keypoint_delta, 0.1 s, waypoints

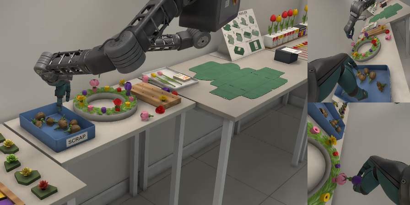R -228 701 1861, -31 78 54, -94 -16 -30, 12, tips 15 28 124, 16 65 125, 6 45 63, -10 42 56. L -322 700 1450, 0 100 1, -13 1 -99, 48, tips 15 -4 124, 15 -89 125, 6 -44 74, -10 -40 66. Base. Camera 866, 2 43 90, 100 -4 0

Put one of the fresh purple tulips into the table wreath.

R465517466475477515499484518t501515496i501486496m500500500r500499501 L500500500501500505500500496t500500500i500499501m500500500r500500499 B500500500
